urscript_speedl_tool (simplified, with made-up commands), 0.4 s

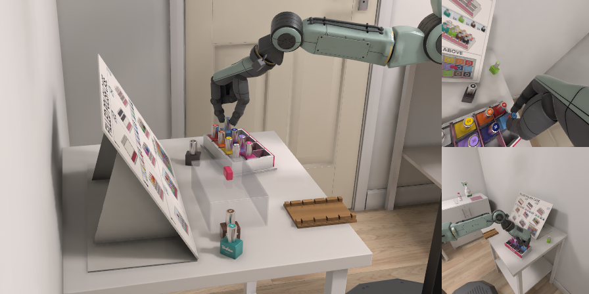R 28 548 1366, -4 100 -1, -84 -3 54, 4, tips 21 39 148, 22 71 150, 8 54 76, -13 52 67. Base. Camera 632, 1 42 91, 100 -2 0

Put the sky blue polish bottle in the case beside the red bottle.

speedl(in_tool([0.003, -0.001, 0.034, 0.01, -0.01, 0.00]), a=5)
rq_move(255)
set_thumb([0.000, 0.000, 0.000])
set_index([0.000, 0.000, 0.000])
set_middle([0.000, 0.000, 0.000])
set_ring([0.000, 0.000, 0.000])
set_base([0.000, 0.000, 0.000])
